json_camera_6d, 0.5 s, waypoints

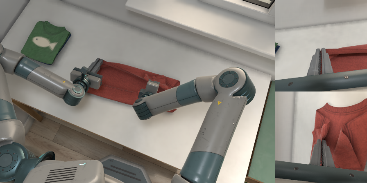R 82 -32 1217, 22 -37 90, -23 88 42, 4. L -181 -140 1228, 28 -59 76, 95 30 -11, 5. Base. Camera 1163, 0 -35 -94
{"right": {"position": [0.082, -0.032, 1.217], "rotation": [0.947, 0.303, -0.110, -0.233, 0.879, 0.417], "gripper": 0.004}, "left": {"position": [-0.181, -0.140, 1.228], "rotation": [0.158, -0.750, -0.643, 0.948, 0.297, -0.113], "gripper": 0.005}, "base": [0.000, 0.000, 0.000]}

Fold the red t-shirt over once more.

{"right": {"position": [0.078, -0.018, 1.213], "rotation": [0.947, 0.303, -0.111, -0.230, 0.875, 0.427], "gripper": 0.006}, "left": {"position": [-0.183, -0.134, 1.222], "rotation": [0.120, -0.647, -0.753, 0.946, 0.304, -0.110], "gripper": 0.006}, "base": [0.000, 0.000, 0.000]}
